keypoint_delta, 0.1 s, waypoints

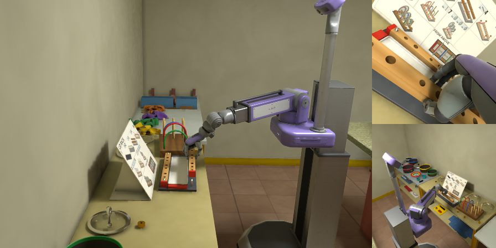R 47 712 1736, 1 100 3, -100 1 2, 27, tips 15 27 121, 24 69 123, 6 69 123, -8 28 64, -17 31 56. Base. Camera 1659, 1 29 96, 100 -2 0

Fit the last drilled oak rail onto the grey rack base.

R499514508485499503513499503t502517494i499491498m500490497r500500498l500500501 B500500500
